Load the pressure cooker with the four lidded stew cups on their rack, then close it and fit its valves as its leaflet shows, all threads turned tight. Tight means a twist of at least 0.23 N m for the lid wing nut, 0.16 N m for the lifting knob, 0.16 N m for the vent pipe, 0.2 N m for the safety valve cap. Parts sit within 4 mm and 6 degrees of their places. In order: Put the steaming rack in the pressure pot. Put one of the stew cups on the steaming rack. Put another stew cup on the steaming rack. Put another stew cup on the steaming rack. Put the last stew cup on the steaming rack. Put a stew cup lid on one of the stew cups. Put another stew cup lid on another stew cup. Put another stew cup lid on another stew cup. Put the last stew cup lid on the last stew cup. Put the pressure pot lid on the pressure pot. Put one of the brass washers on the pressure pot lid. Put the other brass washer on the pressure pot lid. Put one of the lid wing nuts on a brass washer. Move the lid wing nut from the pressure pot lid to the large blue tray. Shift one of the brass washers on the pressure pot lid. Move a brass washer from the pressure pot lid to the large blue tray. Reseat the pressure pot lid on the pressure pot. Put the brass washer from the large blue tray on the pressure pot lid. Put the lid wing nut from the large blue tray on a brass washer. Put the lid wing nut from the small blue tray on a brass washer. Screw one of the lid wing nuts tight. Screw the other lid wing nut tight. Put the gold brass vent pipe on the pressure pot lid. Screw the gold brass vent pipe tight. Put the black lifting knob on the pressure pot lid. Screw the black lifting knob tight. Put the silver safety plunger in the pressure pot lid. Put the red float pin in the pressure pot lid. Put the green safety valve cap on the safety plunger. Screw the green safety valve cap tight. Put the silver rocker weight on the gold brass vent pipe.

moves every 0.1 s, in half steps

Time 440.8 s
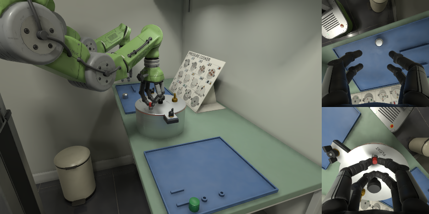C524 R492578440500600500412500547006t517489645i518510645m482505645r482496646e456529373 L448578537500600500501500600061t519538646i518461647m482461646r482539646e415527468

hold
hold
Rt501515493i500476487m500478487r500524486
R500500496t501500500i500499500m500499500r500501500
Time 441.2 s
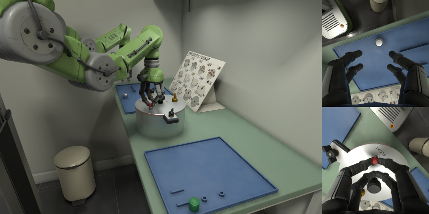C524 R492578440500600500412500547006t518488645i518510645m482505646r482496646e456529373 L448578537500600500501500600061t519538646i518461647m482461646r482539646e415527468

Rt500499500i500501500m500501500r500499500
Rt499499500i500501500m500501500r500499500
R498498496t499499499i500501499m500501499r500499499
Rt500498499i500502499m500501499r500498499
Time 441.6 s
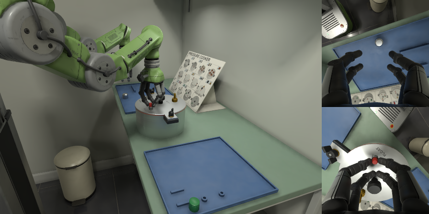C524 R492578440500600500412500547011t517486646i518513646m482508646r482494647e456529373 L448578537500600500501500600061t519538646i518461647m482461646r482539646e415527468

R499494498t501490500i500509500m500512500r500488499
R498490496t501484501i500515501m500518501r500480500
R501478493t501482501i500518501m500522501r500477500
R506466484t500487501i500514501m500517501r500481501
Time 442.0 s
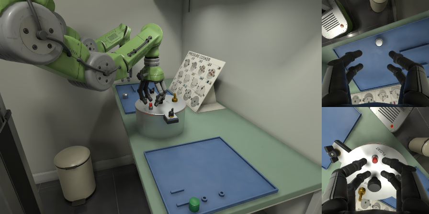C524 R492576440500600500412500547040t518471646i518526646m482524647r482477646e456529372 L448578537500600500501500600061t519538646i518461647m482461646r482539646e415527468

R524462459500492500500t500494500r500489500
R539468429500484500500t500499500i500504500m500505500
R553480401500478500500
R560494385500476500500
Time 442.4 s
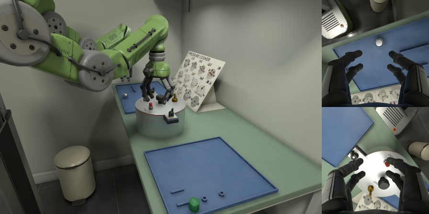C524 R499570427500600501408500539053t518465646i518534647m482534647r482466647e456527365 L448578537500600500501500600061t519538646i518461647m482461646r482539646e415527468

R559514379498476501500
R555528379497476499500
R548538379497474499500
R544544379497474499500
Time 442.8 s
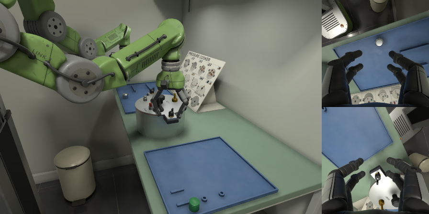C524 R510574403500600501403499522053t518465646i518534647m482534647r482466646e453529353 L448578537500600500501500600061t519538646i518461647m482461646r482539646e415527468

R540546379497476499500
R536548376499476498500
R532550376499476498500
R527552375499476498500
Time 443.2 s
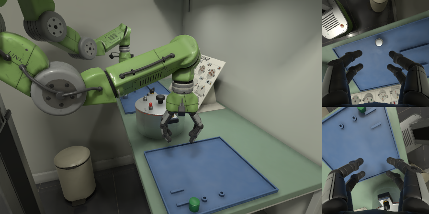C524 R516583382500600501400499508053t518465646i518534647m482534647r482466646e448531345 L448578537500600500501500600061t519538646i518461647m482461646r482539646e415527468

R523554377497476499500
R520554378497478499500
R515554392497480499500 L499498498
R511550408499482498500
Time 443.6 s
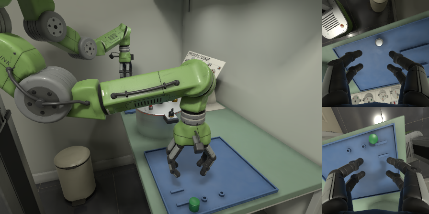C524 R521595355499600501401499490053t518465646i518535647m482534647r482466646e445533342 L448578537500600500501500600061t519538646i518461647m482461646r482539646e415527468

R505540439499488498500
R502530464499494498500
R500518485
R499508494
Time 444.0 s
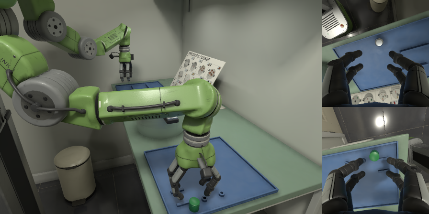C524 R521601346500600501401500484053t518465646i518535647m482534647r482466646e445535342 L448578537500600500501500600061t519538646i518461647m482461646r482539646e415527468

hold
hold
hold
R498500496
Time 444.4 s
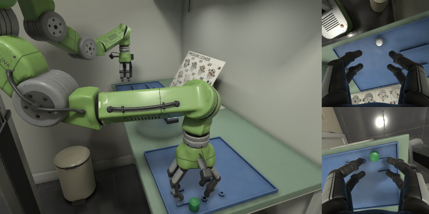C524 R521601346500600500401500484053t518465646i518535647m482534647r482466646e445535342 L448578537500600500501500600061t519538646i518461647m482461646r482539646e415527468

R498502496t500502500i500497500m500497500r500503500
R499506498t500505500i500495500m500495500r500505500
R501514497498498501500i500495500m500495500
R501522497t500505500i500495500m500494500r500505500
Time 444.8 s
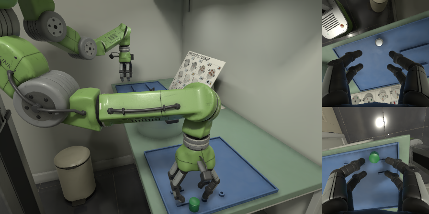C524 R522604346499600500401499483045t518470646i518530647m482530647r482470647e445535342 L448578537500600500501500600061t519538646i518461647m482461646r482539646e415527468

R503528497t500505500i500495500m500494500r500505500
R501526497t500505500i500495500m500494500r500505500
R499520498t500505500i500495500m500494500r500505500
Rt500504500i500495500m500494500r500505500
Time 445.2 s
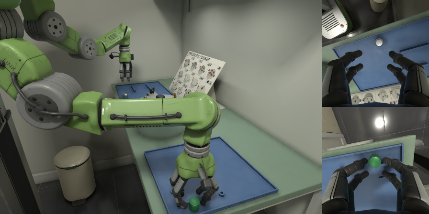C524 R522609346499600500401499483033t518476646i518524647m482523647r482476647e446536342 L448578537500600500501500600061t519538646i518461647m482461646r482539646e415527468

R499502498t500504500i500495500m500494500r500505500
Rt500504500i500495500m500494500r500505500
Rt500504500i500495500m500494500r500505500
Rt500504500i500495500m500494500r500505500
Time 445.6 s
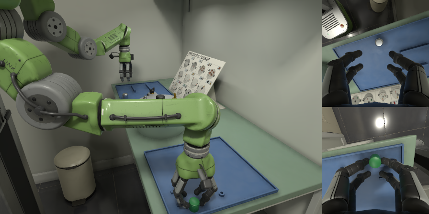C524 R522609346500600500401499483024t518480647i518520647m482516647r482482647e446537342 L448578537500600500501500600061t519538646i518461647m482461646r482539646e415527468

Rt500499500i500499500m500494500r500505500
Rt500499500m500494500r500505500
Ri500500499m500494499r500505500
Rm500494499r500505500
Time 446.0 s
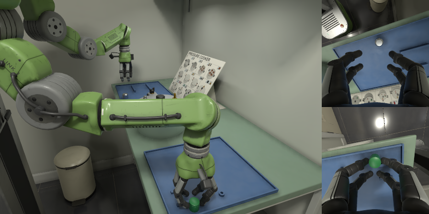C524 R522609346500600500401499483025t518479647i518520647m482510647r482487647e446537342 L448578537500600500501500600061t519538646i518461647m482461646r482539646e415527468

Rm500494500r500505500
Rr500505500
Rr500505500
Rr500505500
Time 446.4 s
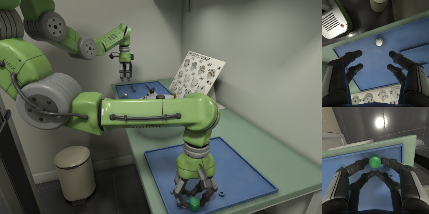C524 R522609346500600500401499483026t518479647i518520646m482506647r482492647e446537342 L448578537500600500501500600061t519538646i518461647m482461646r482539646e415527468

Rt500512496i500483494m500483491r500516492
Rt500524489i500467484m500467478r500531479
Rt500532483i500458474m500458466r500540468
hold
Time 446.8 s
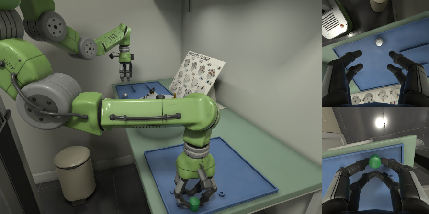C524 R522609346500600500401499483020t518482646i518518646m482504646r482495646e446537342 L448578537500600500501500600061t519538646i518461647m482461646r482539646e415527468

Ri500458474
hold
R498500501
hold
hold
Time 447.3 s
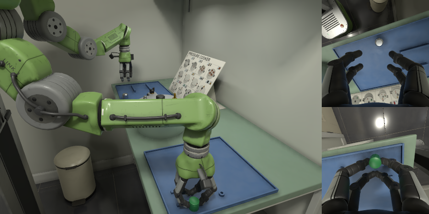C524 R522609346500600500401499483020t518482645i518518646m482504646r482495646e446537342 L448578537500600500501500600061t519538646i518461647m482461646r482539646e415527468

hold
R499494498
R499486498
R499476498
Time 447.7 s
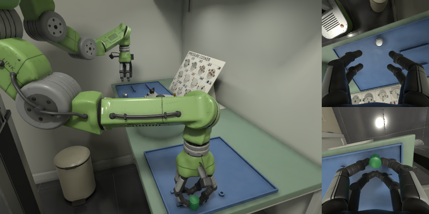C524 R522607346500600500401500483020t518482645i518518646m482504646r482495646e446536342 L448578537500600500501500600061t519538646i518461647m482461646r482539646e415527468

R499470498
R499472498
R499478498
R499488498
